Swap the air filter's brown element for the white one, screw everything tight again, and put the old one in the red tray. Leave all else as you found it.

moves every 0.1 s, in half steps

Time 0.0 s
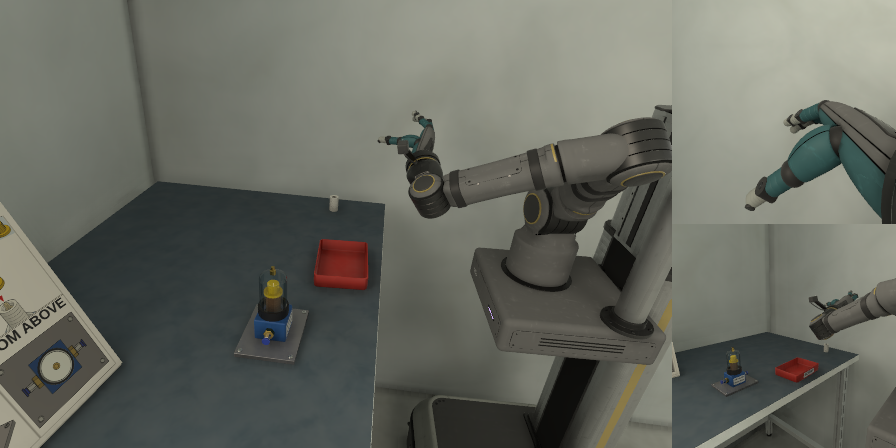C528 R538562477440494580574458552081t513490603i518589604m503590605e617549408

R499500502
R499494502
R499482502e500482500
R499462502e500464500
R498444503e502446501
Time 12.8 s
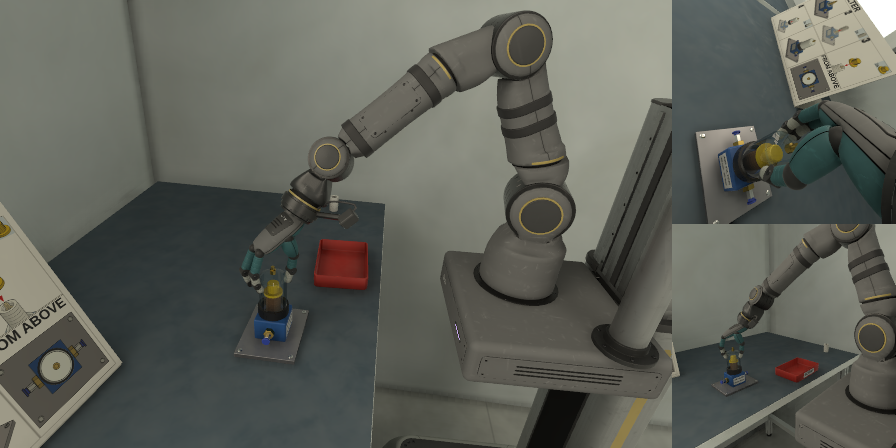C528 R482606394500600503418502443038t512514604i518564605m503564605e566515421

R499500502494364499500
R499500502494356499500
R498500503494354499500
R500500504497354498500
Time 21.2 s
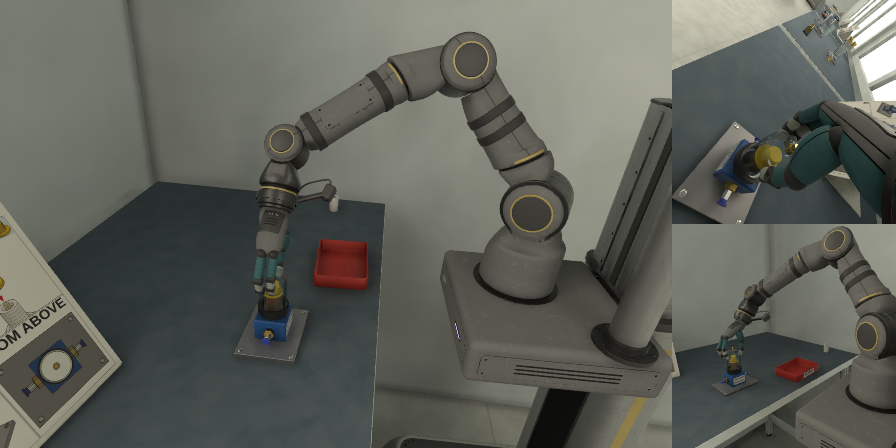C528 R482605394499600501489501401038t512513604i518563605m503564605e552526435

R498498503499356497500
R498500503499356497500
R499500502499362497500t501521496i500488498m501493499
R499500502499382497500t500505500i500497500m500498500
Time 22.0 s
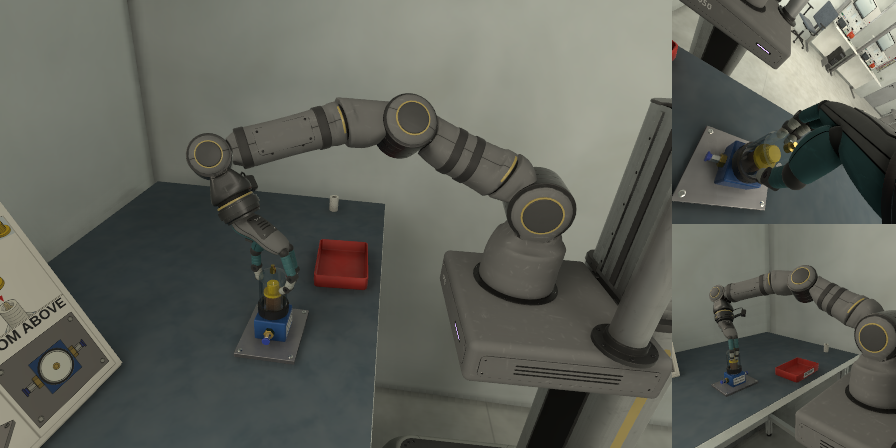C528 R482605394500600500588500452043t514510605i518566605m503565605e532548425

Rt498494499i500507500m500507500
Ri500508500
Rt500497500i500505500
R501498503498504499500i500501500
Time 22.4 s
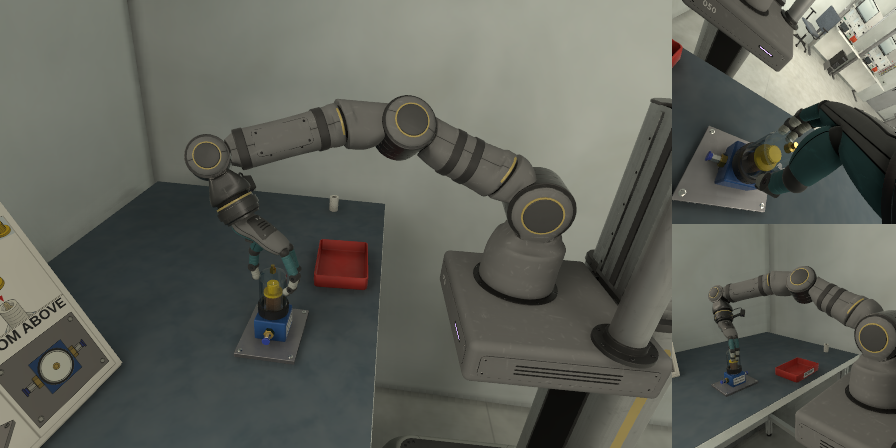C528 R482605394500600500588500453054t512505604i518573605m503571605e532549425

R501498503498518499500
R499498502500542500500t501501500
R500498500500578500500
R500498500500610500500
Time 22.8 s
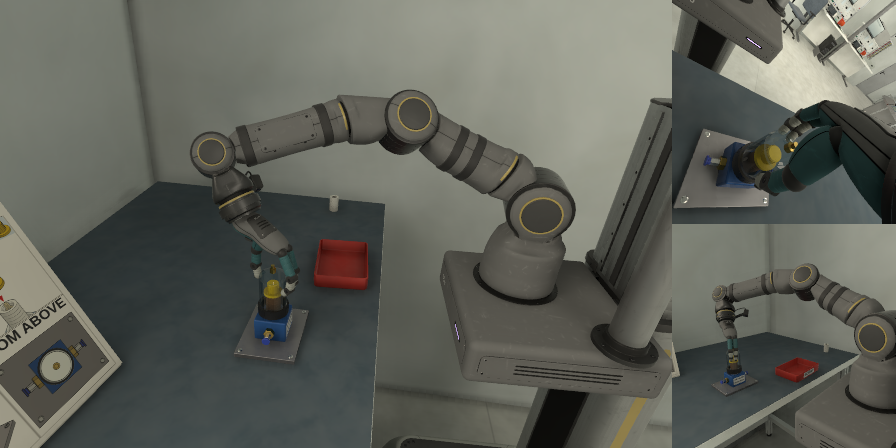C528 R482605394500600500579500438053t513506604i518572605m503572605e533546428

R502498501499632502500
R501498503498642499500
R501498503498646499500
R499498502498646499500
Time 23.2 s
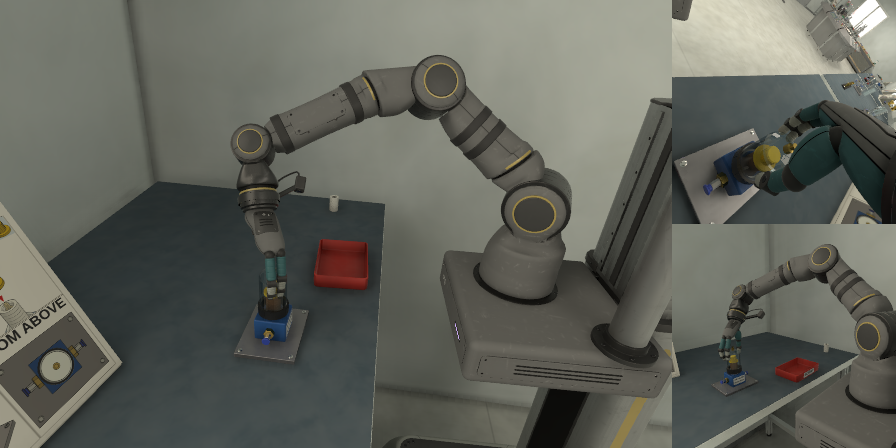C528 R482605394500600500519500402053t513506604i518572605m503572605e545532436

R498500503498648499500
R500500504500648500500
R499502506500648500500
R501500507502640501500
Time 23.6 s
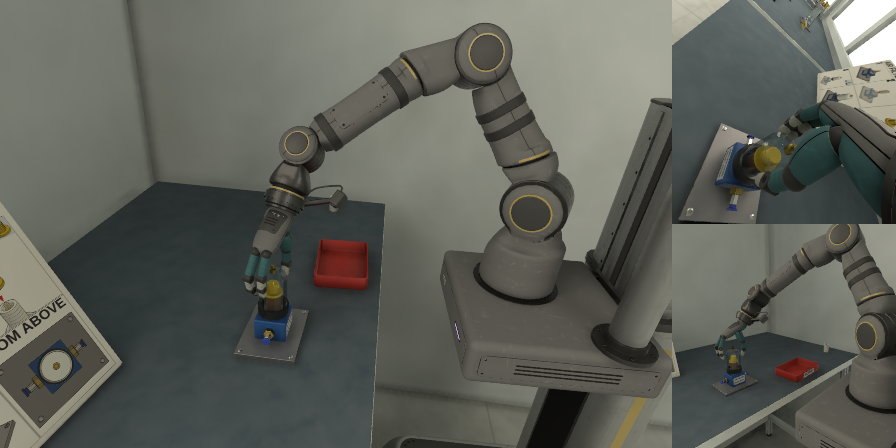C528 R481605394501600500444501417053t513506604i518572605m503572605e560519431

R500500504501620503500
R501496503500600504500
R499496502498584503500
R497494501498576503500
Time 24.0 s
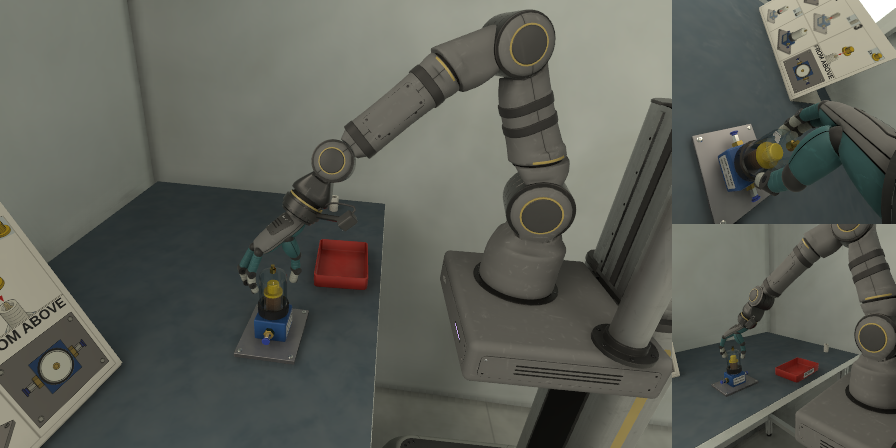C528 R482606394501600500407501464053t513506604i518572605m503572605e568514419

R498494499499572502500
R497494498501572503500
R497494501501572503500
R496496502502580501500e508508438
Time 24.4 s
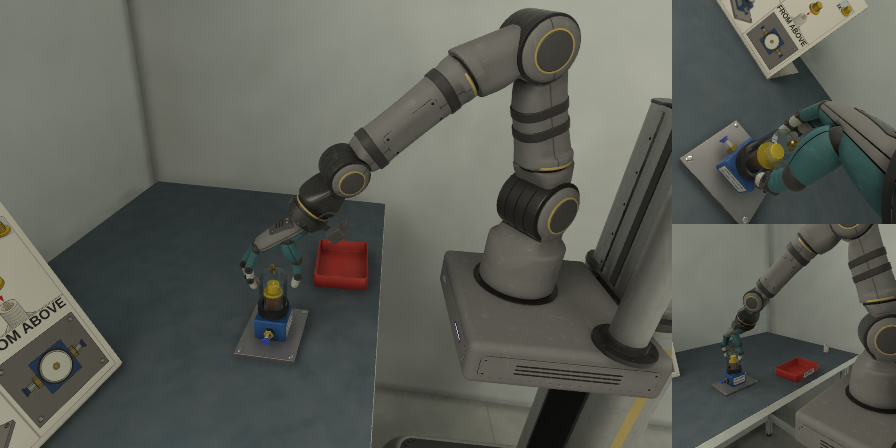C528 R482606394501600499400501502053t513506604i518572605m503572605e571514408

R495494504503600502500
R495496504503622502500
R494494503505636503500
R496494502505644503500
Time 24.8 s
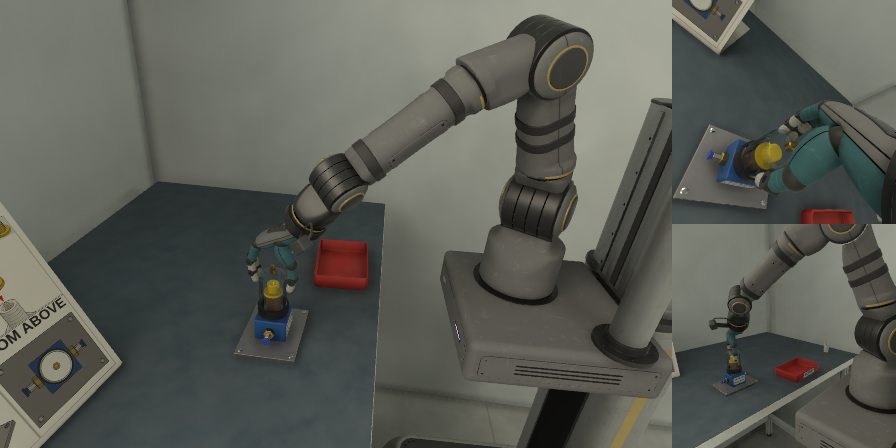C528 R481605394501600499417502556053t513506604i518572605m503572605e569517397

R499496502503646502500
R503500499502646501500
R503502499500646500500
R503502499501644498500
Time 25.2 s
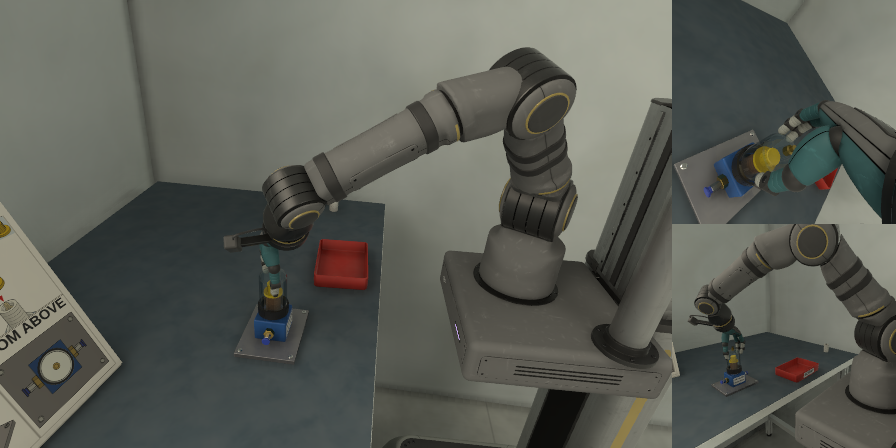C528 R481605395499600499482500598053t513506604i518572605m503572605e560528385

R504502498499644497500
R504502498499638497500t500505500i500496500m500496500
R503502499499618497500t500510500i500491500m500490500
R503502499499592497500t500505500i500494500m500494500
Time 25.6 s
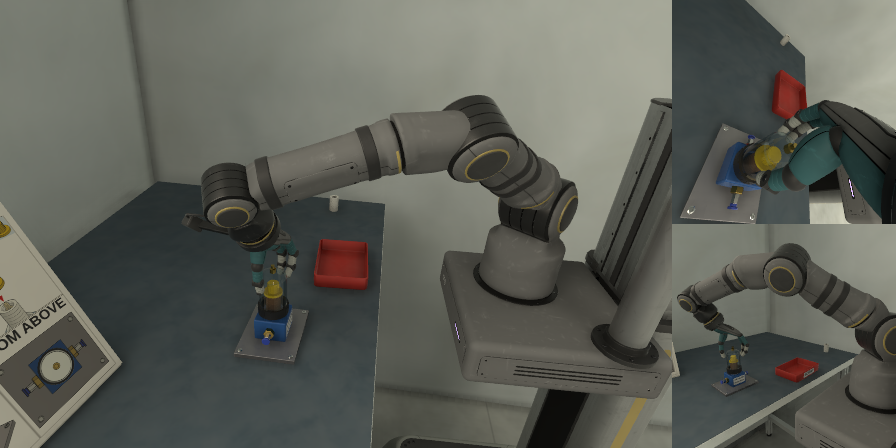C528 R481605394499600500553500585046t513510604i518569605m503568606e546542384

R502502501499556497500t500510499i500495499m500497499
Rt502519496i499489498m500495498
Rt503530492i499483496m500491497
R501500503498498499500
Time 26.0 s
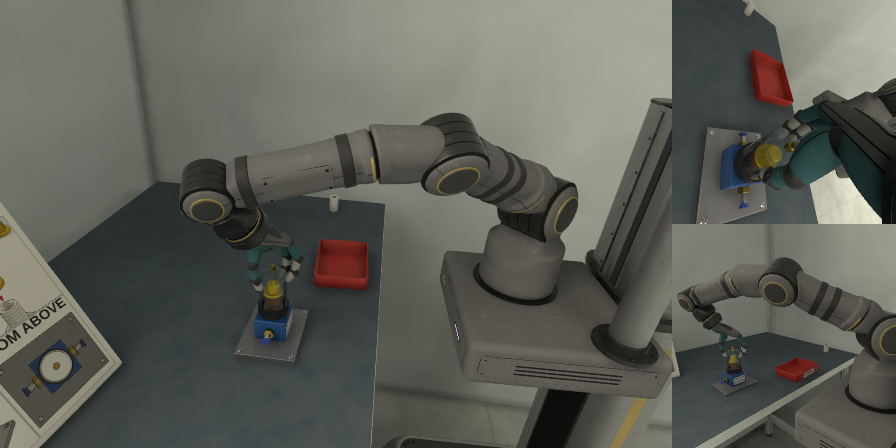C528 R481605394500600501572500569039t512514604i518565605m503565605e541547386

R502498504498482499500t503530492i499481496m500489498
R502498504498458499500
R501498503500422500500m501490498
R501498503500390500500
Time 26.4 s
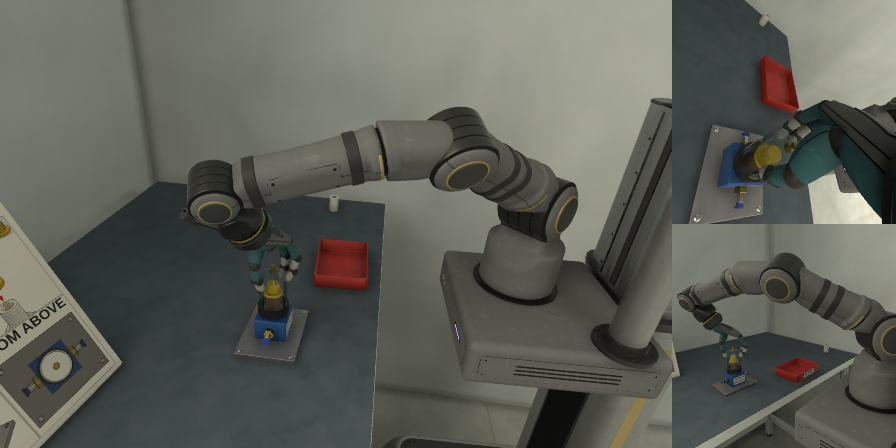C528 R481605394500600500559500581038t513514604i517565605m503564605e544543385

R499498502500368500500
R499498502500358500500
R499498502500354500500
R499498502502354501500
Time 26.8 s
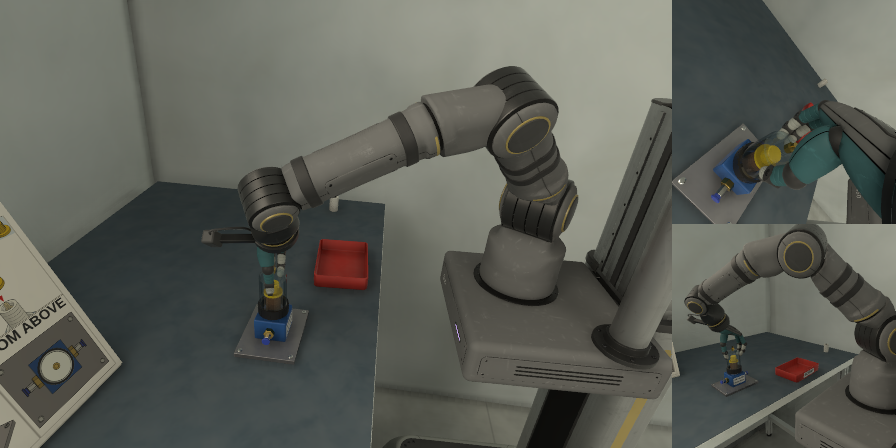C528 R481605394500600499501501600038t513514604i517564605m503564605e558530384

R499500502502354501500
R499500502502354501500
R500500500500354500500
R500500500500360500500
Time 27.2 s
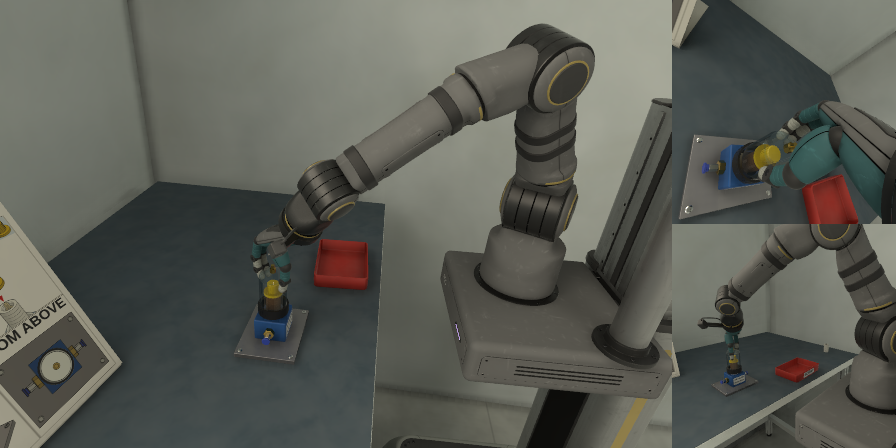C528 R481605394500600500423501564038t513513605i517564605m503563605e569518395

R500500500500380500500
R500500500499400502500
R500500500499414502500
R499500502499422502500
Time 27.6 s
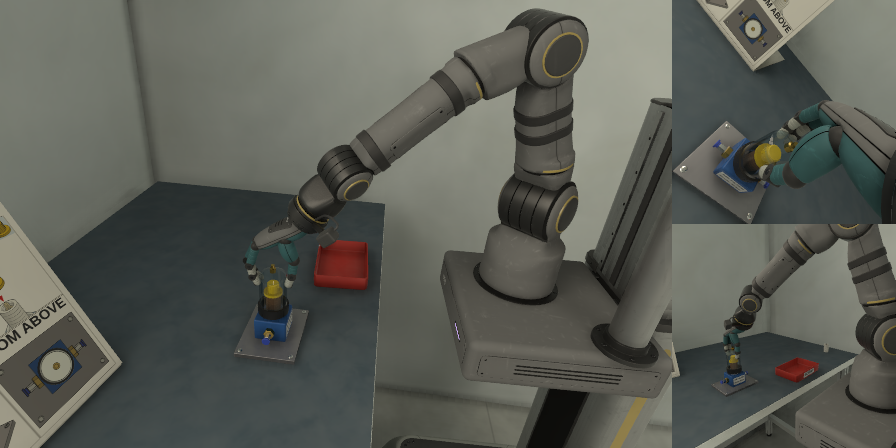C528 R482605394501600500400501508038t513514605i517565605m503564605e571514407

R499500502499426502500
R499500502499428502500
R497500501497430501500
R497502501498422499500
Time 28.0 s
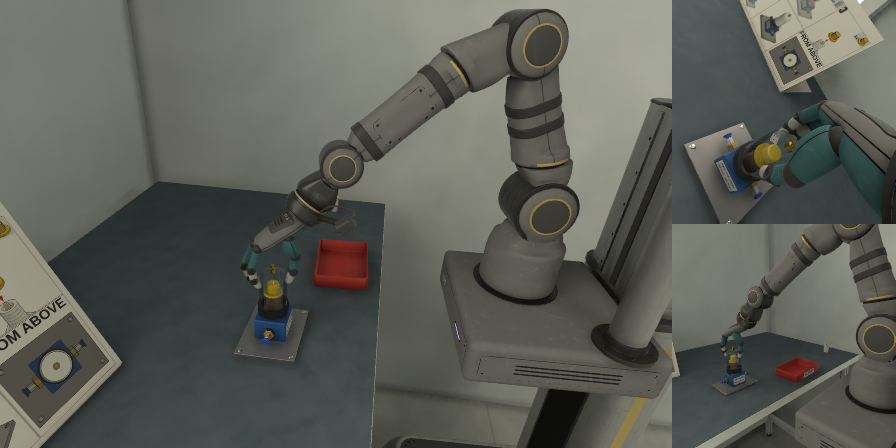C528 R482605394500600501405501469038t513515605i517565605m503564605e569514417

R498500499497402498500
R498500499496380500500
R498498499494364499500
R500498500494356499500
